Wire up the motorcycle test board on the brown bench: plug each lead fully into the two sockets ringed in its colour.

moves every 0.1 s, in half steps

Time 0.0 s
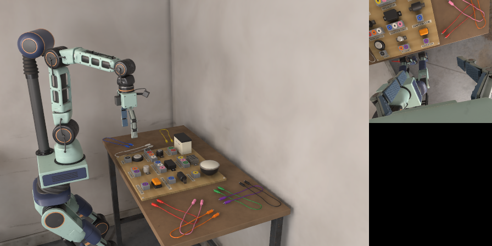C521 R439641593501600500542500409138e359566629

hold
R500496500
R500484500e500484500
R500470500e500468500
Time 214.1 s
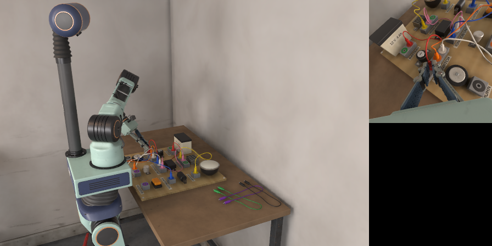C521 R443703693567570476465501406010e430599651

R500526500
hold
hold
R500506500
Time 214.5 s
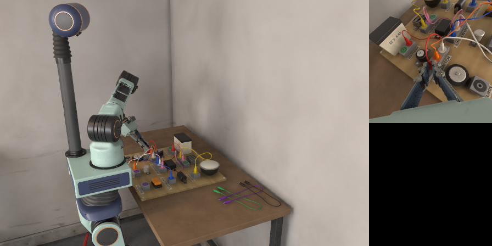C521 R443704693567570476465501406010e430601651

R500500500
R500498500
hold
hold
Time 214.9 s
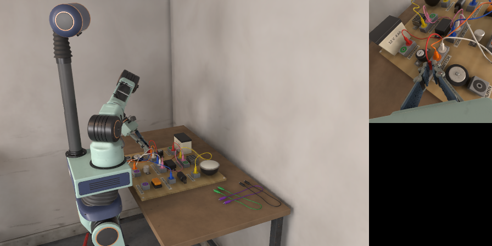C521 R443704693566571476465501406010e431599651

R498498501500500500511
hold
hold
hold
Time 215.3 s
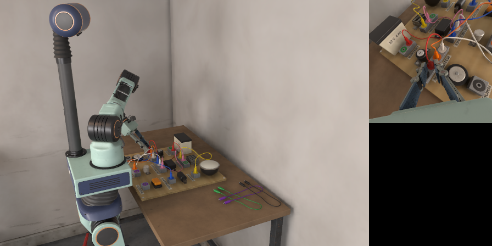C521 R443704693566571476465501406021e430599651

R500498500
R496492501
R490476502
R484450504
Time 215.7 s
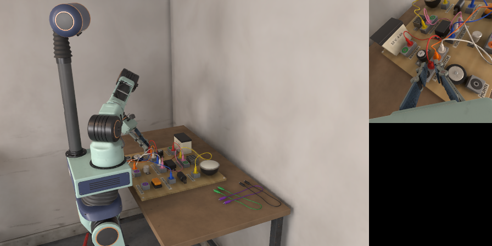C521 R441700693566571476465501406021e430598650

R485430506501502504500
R491422504504506509500
R507432495506512515512
R528452485507514519500
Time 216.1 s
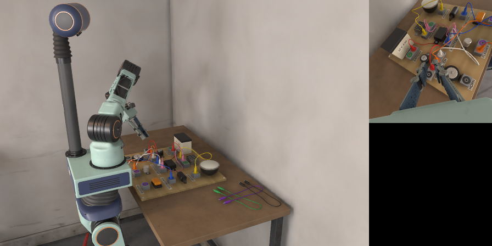C521 R441684693559577475460502408024e434587645

R551472472509516522500
R569486458509516524500
R581494449512518525500
R585498448513518523500
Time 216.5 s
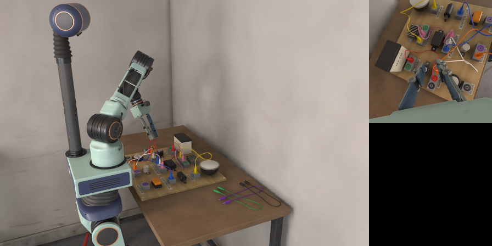C521 R457682684541588477449501414033e450574632

R587498447513516523500
R590496446513516523500
R590496444515516522500
R588498444514516520500
